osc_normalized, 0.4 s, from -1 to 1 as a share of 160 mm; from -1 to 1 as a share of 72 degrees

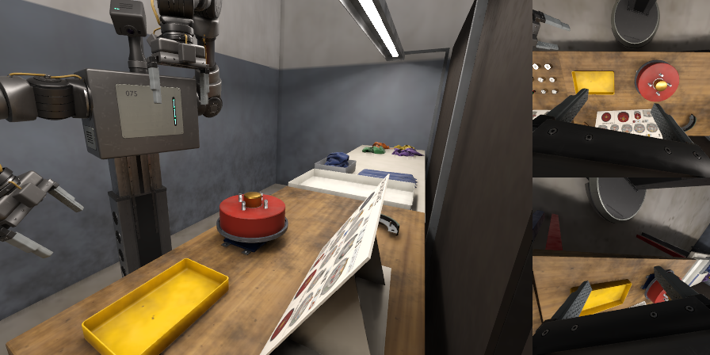R 378 -324 163, 0 57 -83, -65 62 43, 110. L 453 -59 437, 0 0 -100, 0 100 0, 110. Base. Camera 1038 -372 425, -67 69 -27, 72 70 2

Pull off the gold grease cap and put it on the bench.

[0.100, 0.215, -0.066, -0.089, -0.083, 0.247, -1.00, 0.000, 0.000, 0.000, 0.000, 0.000, 0.000, -1.00, 0.000, 0.000, 0.000]
